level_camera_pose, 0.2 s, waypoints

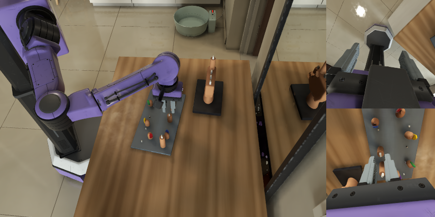R -24 784 574, 0 100 0, -99 0 15, 21. L -216 507 1098, 0 100 0, 40 0 -92, 94. Base. Camera 1716, -5 81 59, 100 6 0
R494696394500600500401500515021 L446627525500600500540500408094 B500500500

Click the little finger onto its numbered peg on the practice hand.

R494702393500600500401500516010
